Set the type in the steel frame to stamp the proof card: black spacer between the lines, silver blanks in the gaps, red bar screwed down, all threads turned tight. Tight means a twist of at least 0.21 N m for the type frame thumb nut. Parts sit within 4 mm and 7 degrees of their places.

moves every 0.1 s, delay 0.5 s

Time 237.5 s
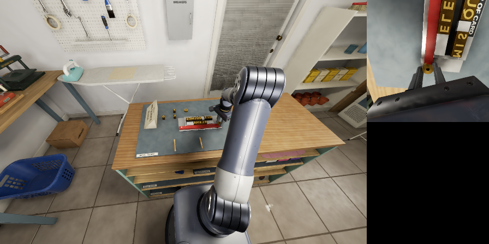C549 R559655381500600500462500593027e544543317 E494549

R500499499500519500500
R500499499500518500500
R500499499500518500500
R500499499500520500500
R500499499500533500500
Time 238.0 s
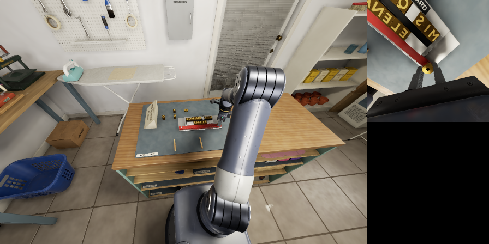C549 R559655381500600500545500589027e544543317 E494549

R500499499500546500500
R500499499500553500500
R500499499500554500500
R500499499500554500500
R500499499500554500500
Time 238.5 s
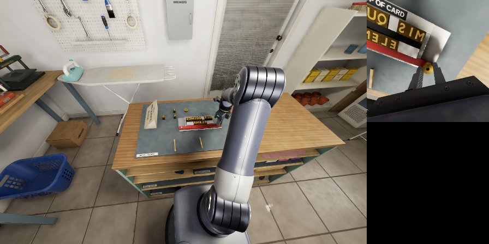C549 R559655381500600500575500566027e544543317 E494549

R500499499500553500500
R500499499500552500500
R500499499500539500500
R500499499500525500500
R500499499500519500500
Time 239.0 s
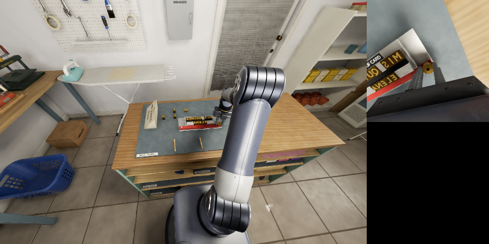C549 R559655381500600500597500475027e544543317 E494549

R500499499500517500500
R500499499500518500500
R500499499500520500500
R500499499500532500500
R500499499500543500500
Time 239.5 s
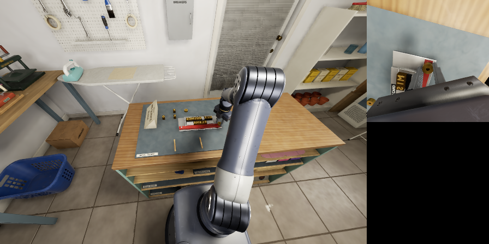C549 R559655381500600499555499417027e544543317 E494549

R500499499500538500500
R500499499500526500500
R500499500500519500500
R500499500500517500500
R500499500500517500500
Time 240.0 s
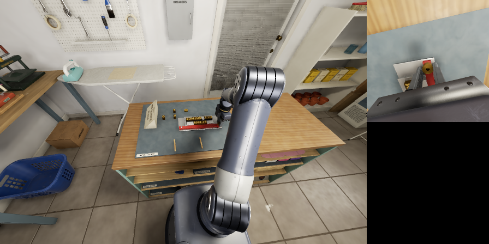C549 R559655381500600499511499401027e544543317 E494549

R500499500500520500500
R500499500500533500500
R500499500500546500500
R500499500500552500500
R500499500500550500500
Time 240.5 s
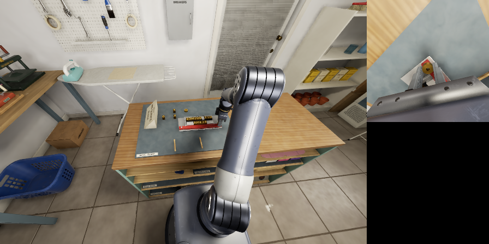C549 R559655381500600499466499406027e544543317 E494549

R500499500500531500500
hold
hold
hold
R500499500500500500510
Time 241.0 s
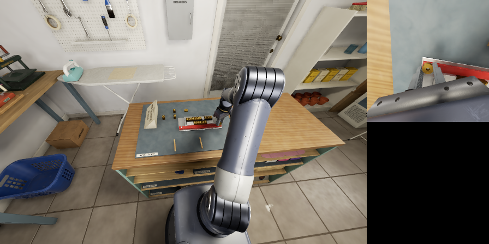C549 R559655381500600499411500454027e544543317 E494549

R500499500500500500508
hold
hold
R500500498500488500500
R500500498500466500500
R500499499500451501500
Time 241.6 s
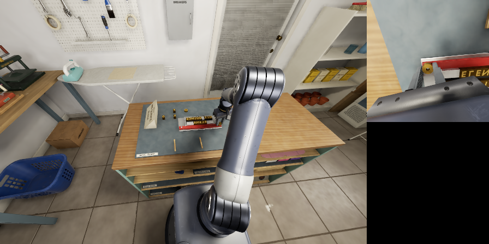C549 R559655381500600499404500472028e544543317 E494549

R500499500500447501500
R501499500501447500500
R501499499501447500500
R500499499500447500500
R500500499500447500500
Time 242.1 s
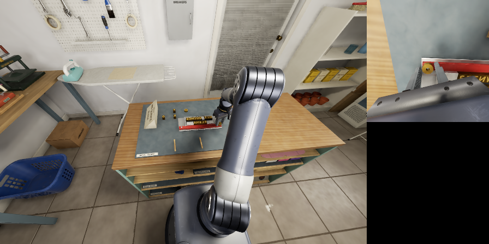C549 R559655381500600499413500450035e544543317 E494549

R500500499500447500500
R500499499500446500500
R500499500500447500500
R500499500500447500500
R500499499500447500500
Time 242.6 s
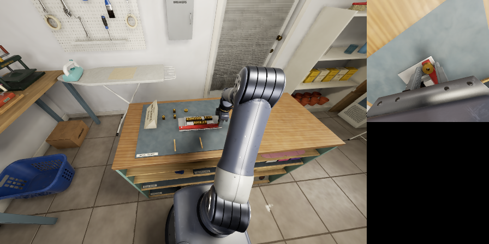C549 R559655381500600499495499400035e544543317 E494549

R500499499500446500500
R500499499500447500500
R500500499500447500500
R500500499500447500500
R501499499500447500500
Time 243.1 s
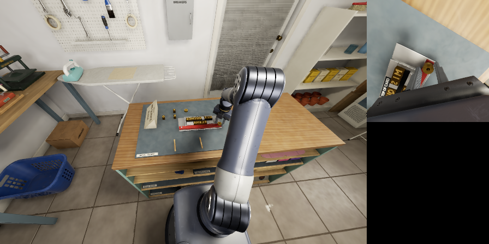C549 R559655381500600499582500442035e544543317 E494549

R501499499500446500500
R500499500500447500500
R500499500500446500500
R500499499500446500500
R500500499500446500500
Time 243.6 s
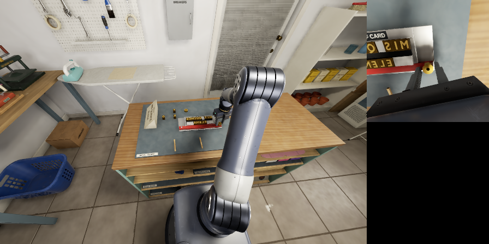C549 R559655381500600499593500538035e544543317 E494549

R500500499500447500500
R500499499500447500500
R500499499500446501500
R500499499500458501500
R501500499500480500500
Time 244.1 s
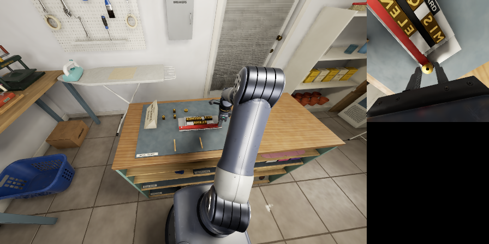C549 R559655381500600499516501599035e544543317 E494549

hold
hold
R500499500501500500477
hold
R500499499
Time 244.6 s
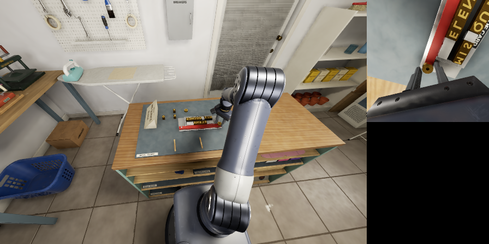C549 R559655381499600499430500572035e544543317 E494549

hold
hold
hold
R500499499500512500500
R500499499500534500500
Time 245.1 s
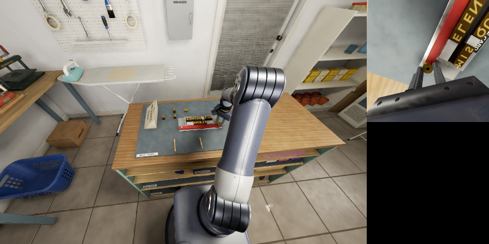C549 R559655381500600500427500568027e544543317 E494549

R500499499500548500500
R500499500500553500500
R500499500500553500500
R500500500500554500500
R500500500500554500500
R500500500500554500500
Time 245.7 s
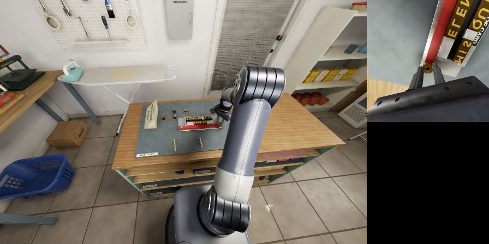C549 R559655381500600500445500584025e544543317 E494549

R500500500500554500500
R500500500500553500500
R500500500500553500500
R500500500500554500500
R500500500500553500500
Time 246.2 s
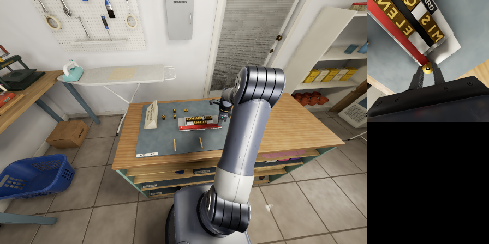C549 R559655381500600499541500591025e544543317 E494549

R500500500500554500500
R500500500500554500500
R500500500500554500500
R500500500500554500500
R500500500500553500500
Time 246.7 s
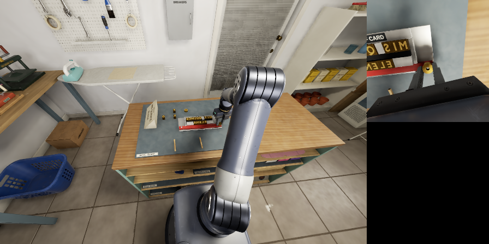C549 R559655381500600499599500515025e544543317 E494549

R500500500500553500500
R501500500500553500500
R501500500500554500500
R501500500500553500500
R500500500500553500500
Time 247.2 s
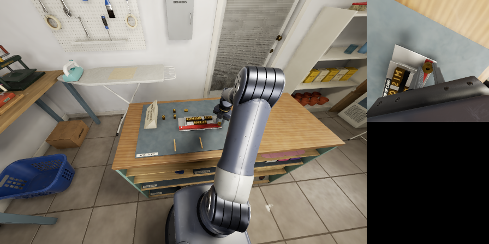C549 R559655381500600499565499424025e544543317 E494549

R500500500500555500500
R500500499500554500500
R500500499500554500500
R500500499500542500500
R500500499500521500500
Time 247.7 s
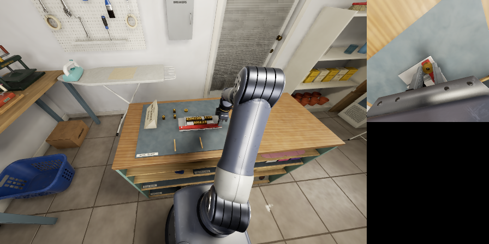C549 R559655381500600499472499404025e544543317 E494549

hold
hold
R500500499500500500510
hold
hold
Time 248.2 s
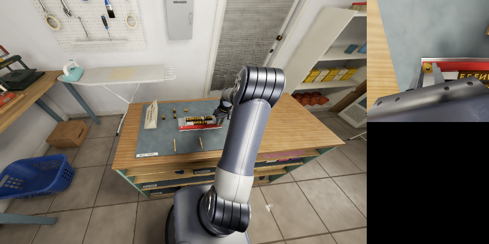C549 R559655381500600500405499467025e544543317 E494549

hold
R501499500500496500500
R501499500500477500500
R500499499500457500500
R500499499500449500500
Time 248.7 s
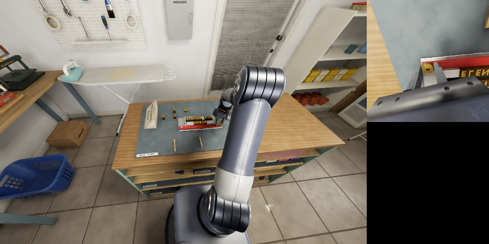C549 R559655381500600499404499472035e544543317 E494549

R500499499500447500500
R500500499500447500500
R500500499500446500500
R500499499500447500500
R500499500500447501500
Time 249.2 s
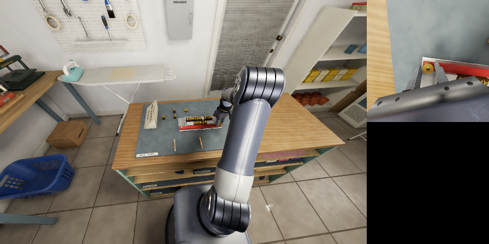C549 R559655381500600499418499442035e544543317 E494549

R500499500500446501500
R500500499500446500500
R500500499501446500500
R500499499501447500500
R501499499500446500500
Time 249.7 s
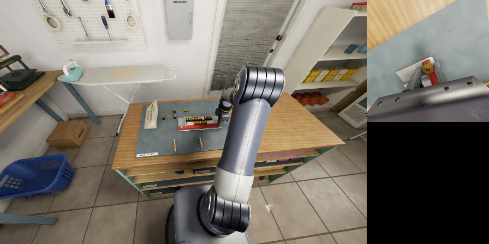C549 R559655381500600499504499400035e544543317 E494549

R500499499500445500500
R500500500500446500500
R500500499500447500500
R500500499500446500500
R500499499500447500500
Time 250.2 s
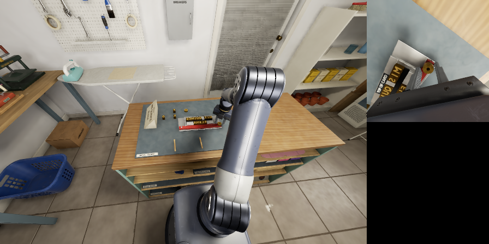C549 R559655381500600500587500450035e544543317 E494549

R501499500500446500500
R501499500500446500500
R500500499500447500500
R500500499501446500500
R500499499501447500500
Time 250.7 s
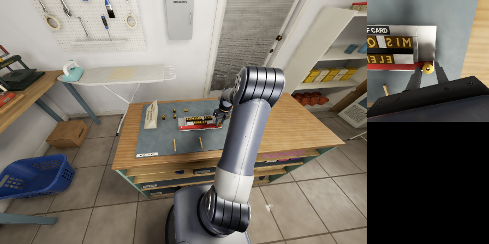C549 R559655381500600499588501547035e544543317 E494549

R500499499500447500500
R500499499500446500500
R500500499500451500500
R500499499500469500500
hold
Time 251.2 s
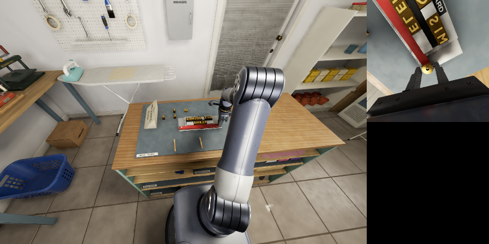C549 R559655381500600499506501600035e544543317 E494549

hold
R500500499500500500477
hold
hold
hold
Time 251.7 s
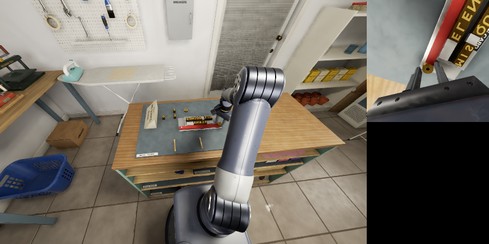C549 R559655381500600499428500570035e544543317 E494549

R500499500500504500500
R500499500500523500500
R500500500501543500500
R500500500500552500500
R500500500500554500500
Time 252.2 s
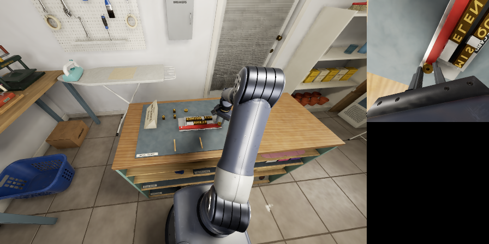C549 R559655381500600499427501568027e544543317 E494549

R500500500500553500500
R500500500500553500500
R500500500500553500500
R500500500500553500500
R500500500500554500500
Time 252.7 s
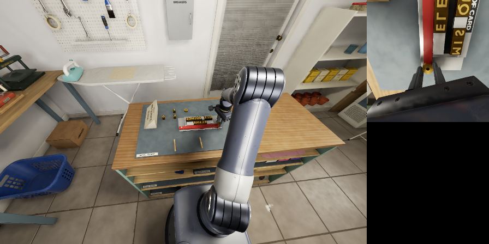C549 R559655381500600499472501596027e544543317 E494549

R500500499500554500500
R500500499500554500500
R500500499500554500500
R500500499500553500500
R500500499500555500500
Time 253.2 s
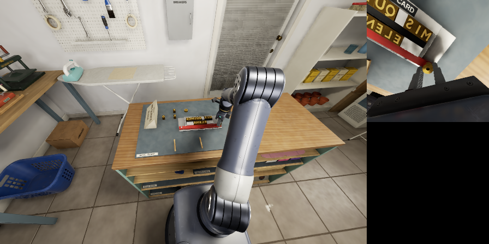C549 R559655381500600499566501575027e544543317 E494549

R500500500500553500500
R500500500500554500500
R500500500500555500500
R500500500500553500500
R500500500500553500500
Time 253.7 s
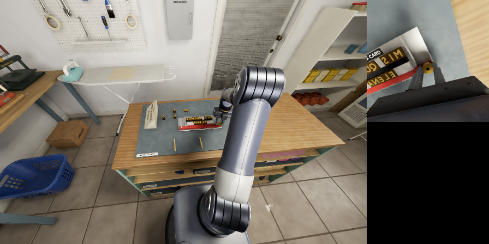C549 R559655381500600499599500484027e544543317 E494549

R500500500500554500500
R500500500500553500500
R500500500500554500500
R500500500500555500500
R500500500500553500500
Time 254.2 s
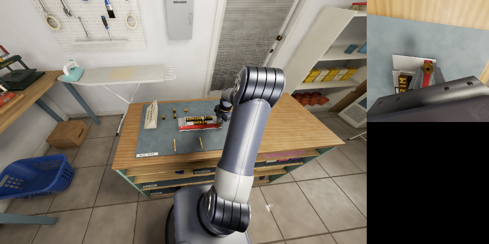C549 R559655381500600500540500408027e544543317 E494549

R500500500500553500500
R500500500500550500500
R500500500500532500500
R500500500500511501500
hold
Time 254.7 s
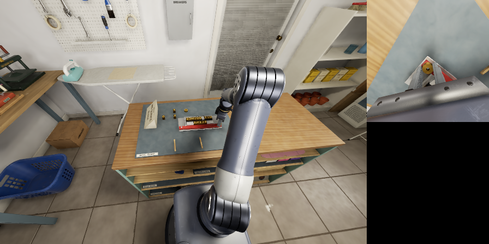C549 R559655381500600500443500418027e544543317 E494549

R500500500500500500500
hold
hold
R500500500500500500510
R500500500500500500508
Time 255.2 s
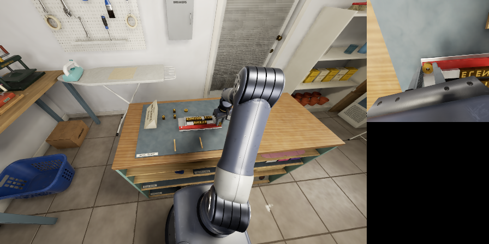C549 R559656381500600499404500471027e544543317 E494549

hold
hold
R500499499500496500500
R500499499500478500500
R500499499501457500500
R500500499501448500500
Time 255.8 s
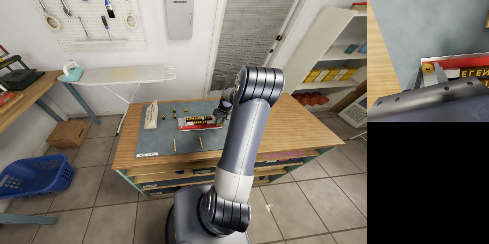C549 R559656381500600499404500472035e544544317 E494549

R501499499500448500500
R501499499500447500500
R500499499500446500500
R500500499500447500500
R500500500500446500500
